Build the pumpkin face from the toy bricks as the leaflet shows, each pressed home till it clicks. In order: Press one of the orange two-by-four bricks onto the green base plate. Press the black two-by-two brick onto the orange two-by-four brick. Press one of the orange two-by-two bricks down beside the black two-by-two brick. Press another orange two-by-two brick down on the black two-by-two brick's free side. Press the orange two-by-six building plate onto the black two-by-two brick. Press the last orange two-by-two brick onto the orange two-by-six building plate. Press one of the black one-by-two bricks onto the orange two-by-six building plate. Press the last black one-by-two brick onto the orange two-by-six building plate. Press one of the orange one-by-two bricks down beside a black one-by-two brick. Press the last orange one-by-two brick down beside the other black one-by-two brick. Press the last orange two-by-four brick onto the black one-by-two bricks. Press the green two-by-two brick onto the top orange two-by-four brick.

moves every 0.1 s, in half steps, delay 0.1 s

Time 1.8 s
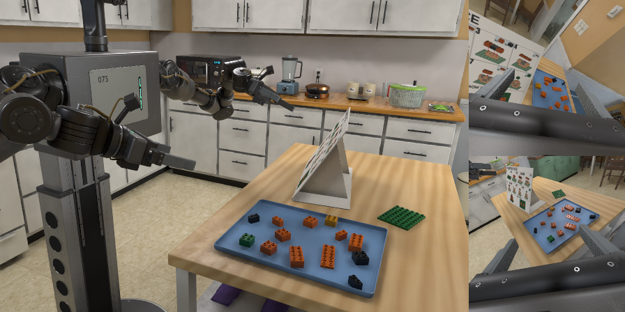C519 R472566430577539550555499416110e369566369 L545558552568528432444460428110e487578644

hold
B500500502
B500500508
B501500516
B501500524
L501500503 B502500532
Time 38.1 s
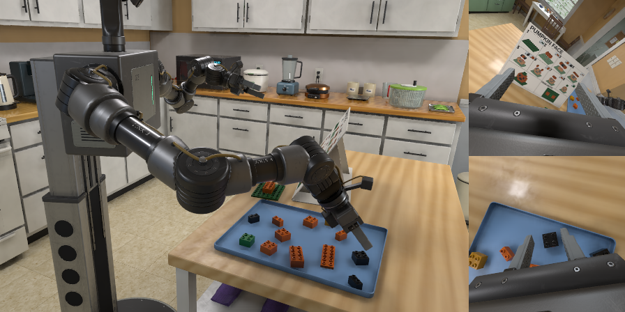C519 R582622442561579503505500400048e485570409 L530559615590528466478460411110e438578675

hold
hold
hold
hold
R498500499
hold
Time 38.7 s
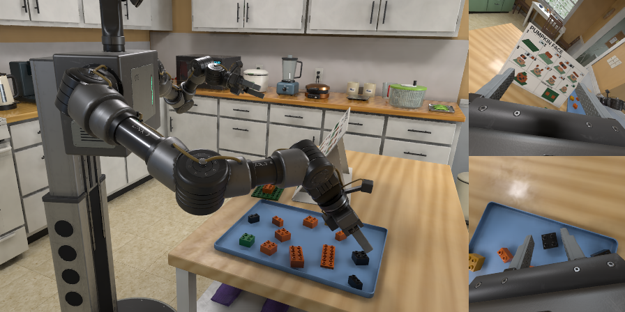C519 R582623441561579503505500400048e485571409 L530558615590528466478460411110e438579675

R498500499
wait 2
R501514498500502500500
R501528498
R502538501
R502538501
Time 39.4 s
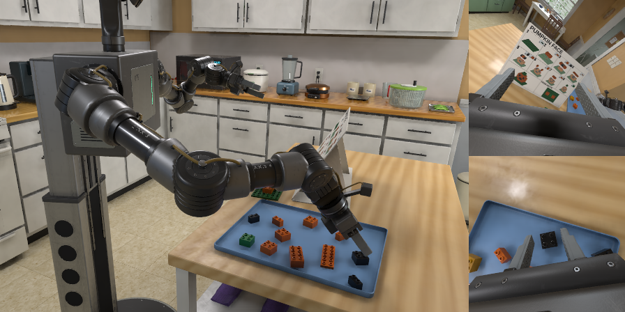C519 R582626441561579503504500400048e484572409 L530558615590528466478460411110e438579675

R500532500
R500520500
R500510500
hold
hold
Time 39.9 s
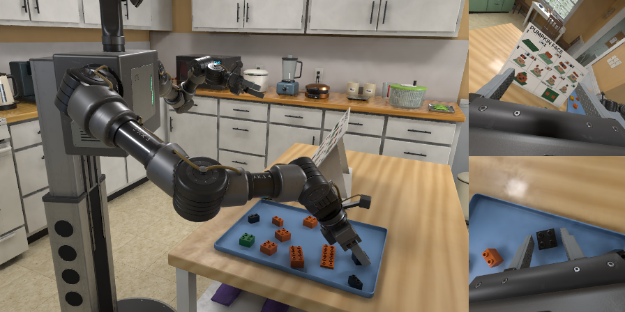C519 R582633441561579503504500400048e483575411 L530558615590528466478460411110e438578675

R497500501500500500460
R498500499500500500460
R500500500500500500460
R500500500500500500468
hold
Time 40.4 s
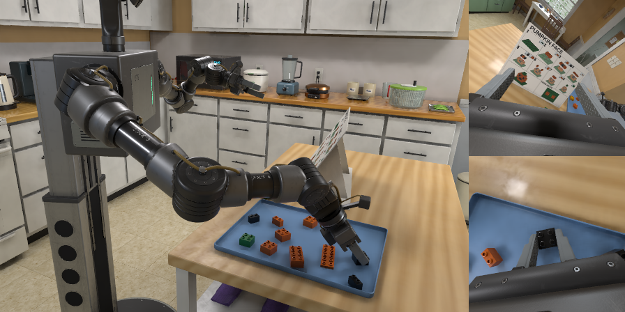C519 R582633441561579503504500400031e483575411 L530558615590528466478460411110e438579675

hold
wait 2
R500474500
R498450504
R490432526500492500500
R477432553500484500500
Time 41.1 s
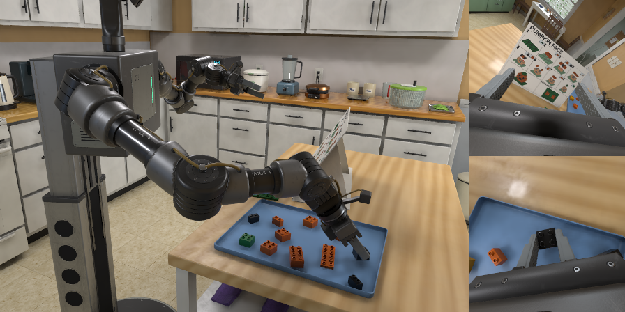C519 R582629441562579503504500400031e484573410 L530558615590528466478460411110e438579675

R464452580499474502500
R457476601499468502500
R452492612501464503500
R452496612502464501500
R450496611500464500500
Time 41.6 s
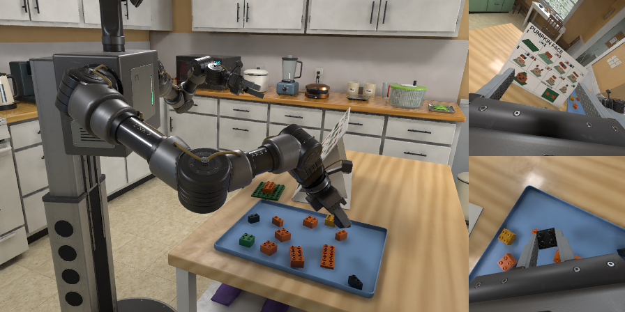C519 R573618463559579516527500404030e486571411 L530558615590528466478460411110e438579675

R450496611500464500500
R450494611502462501500
R450494611502464501500
R448496610500464500500
R449498609499464502500
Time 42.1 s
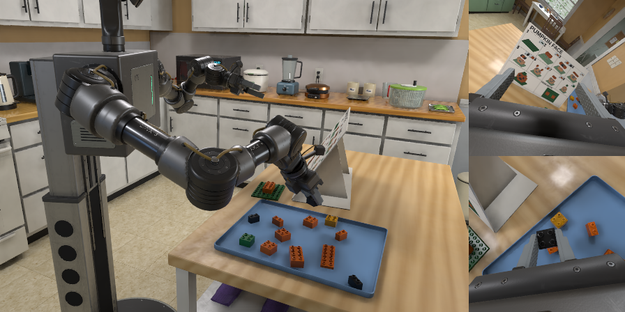C519 R560617492551579535556500417030e490573419 L530558615590528466478460411110e438578675

R449498609500464500500
R449500609502464501500
R449502609500464500500
R450500607500466500500
R448502606500466500500
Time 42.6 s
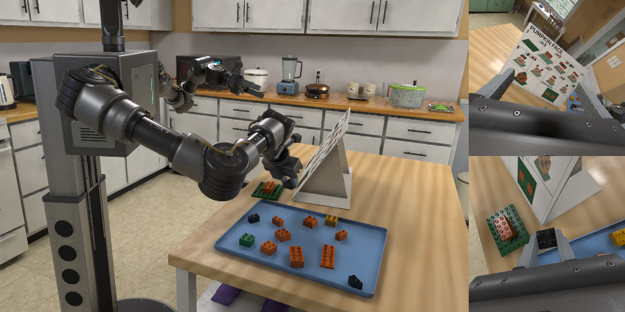C519 R547617521537579549580500440030e495574433 L530558615590528466478460411110e438578675

R449506604502466501500
R456518590500470500500e505516564
R464532572500476500500
R477536544500484500500
R490532517
